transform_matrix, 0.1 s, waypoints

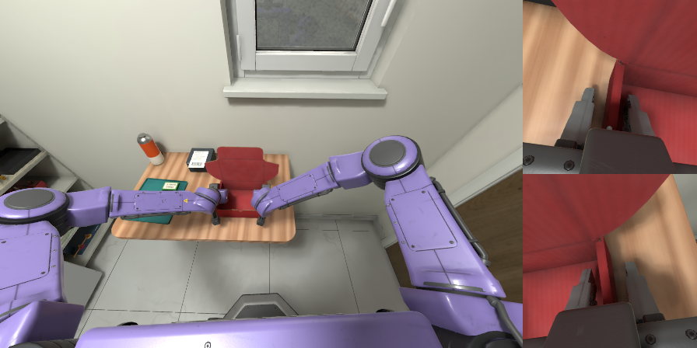R 551 -39 37, 66 -5 -75, -8 -100 0, 36. L 562 154 36, 66 -4 -75, -7 -100 0, 36. Base. Camera 127 -3 676, 64 -3 -77, -4 -100 0
right matrix: 0.747 -0.079 0.660 0.551 -0.061 -0.997 -0.051 -0.039 0.662 -0.002 -0.750 0.037; gripper: 0.036
left matrix: 0.752 -0.066 0.656 0.562 -0.049 -0.998 -0.044 0.154 0.657 0.001 -0.754 0.036; gripper: 0.036
base: 0.000 0.000 0.000

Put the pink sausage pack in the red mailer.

right matrix: 0.898 -0.074 0.434 0.541 -0.067 -0.997 -0.033 -0.039 0.435 0.001 -0.900 0.058
left matrix: 0.989 -0.066 0.134 0.542 -0.067 -0.998 0.001 0.160 0.134 -0.009 -0.991 0.085
